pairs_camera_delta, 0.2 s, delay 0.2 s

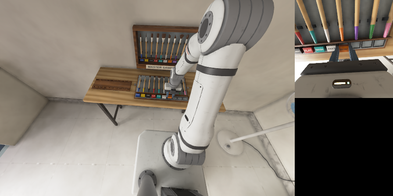R 176 -18 763, 0 56 83, 100 7 -5, 31. Base. Camera 655, 0 -56 -83

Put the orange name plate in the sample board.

position x=-1 y=+5 z=+9 grip=-30 | base forward=+0 left=+0 turn_left=+0.0
